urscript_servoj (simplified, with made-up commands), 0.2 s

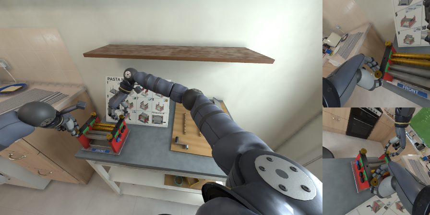R joints 81 29 -70 68 107 -81 -57, 602 -102 142, 0 0 -100, -5 100 0, 28, tips 15 25 124, 24 68 125, 6 68 125, -10 40 65, -22 39 59. L joints 90 34 -87 98 56 -79 70, 613 109 142, 0 -1 -100, -100 -5 0, 29, tips 15 -25 124, 24 -69 125, 7 -68 125, -10 -40 66, -21 -39 59. Torso joints 683. Base. Head -33 39. Camera 122 -47 546, 65 -43 -63, -55 -84 0
right: servoj([1.4085, 0.5066, -1.2205, 1.1842, 1.8718, -1.4059, -0.9867])
right: rq_move(181)
right: set_thumb([0.015, 0.025, 0.124])
right: set_index([0.024, 0.068, 0.125])
right: set_middle([0.006, 0.068, 0.125])
right: set_ring([-0.010, 0.040, 0.065])
right: set_little([-0.022, 0.039, 0.059])
left: servoj([1.5634, 0.5854, -1.5192, 1.7096, 0.9726, -1.3705, 1.2243])
left: rq_move(179)
left: set_thumb([0.015, -0.025, 0.124])
left: set_index([0.024, -0.069, 0.125])
left: set_middle([0.007, -0.068, 0.125])
left: set_ring([-0.010, -0.040, 0.066])
left: set_little([-0.021, -0.039, 0.059])
set_torso([0.683])
set_base([0.000, 0.000, 0.0000])
set_head([-0.5821, 0.6772])

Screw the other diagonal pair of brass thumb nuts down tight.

right: servoj([1.4686, 0.3308, -1.2585, 0.8629, 1.9642, -1.7020, -1.4955])
right: rq_move(189)
right: set_thumb([0.015, 0.027, 0.124])
right: set_index([0.024, 0.066, 0.125])
right: set_middle([0.006, 0.066, 0.125])
right: set_little([-0.021, 0.039, 0.059])
left: servoj([1.5689, 0.4369, -1.5263, 1.6097, 0.9263, -1.6837, 1.6406])
left: rq_move(187)
left: set_thumb([0.015, -0.027, 0.124])
left: set_index([0.023, -0.068, 0.125])
left: set_middle([0.007, -0.065, 0.125])
set_base([0.000, 0.000, -0.0003])
set_head([-0.5803, 0.6775])
